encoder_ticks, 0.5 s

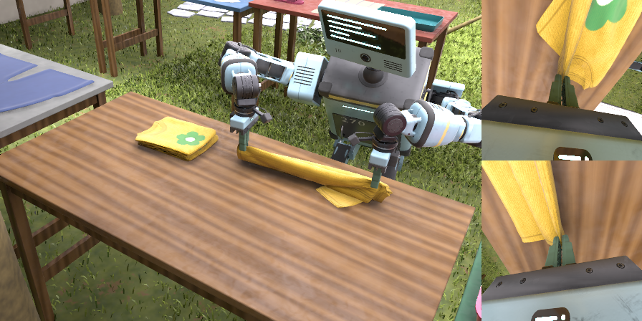R joints -18 135 68 86 -68 93 -52, 591 -301 76, -1 0 -100, 100 -1 -1, 4. L joints 147 25 -89 81 -76 100 -33, 597 125 77, 0 -1 -100, -100 0 0, 4. Torso joints 180. Base. Camera 1807 247 881, -76 -35 -54, -43 90 3
1846,3588,2819,3027,1277,3105,1458,4,3722,2330,1034,2967,1184,3182,1675,4,180,0,0,2048

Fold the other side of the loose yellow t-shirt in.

1813,3624,2810,2960,1269,3079,1417,6,3699,2304,1023,2900,1159,3168,1631,0,180,0,0,2048
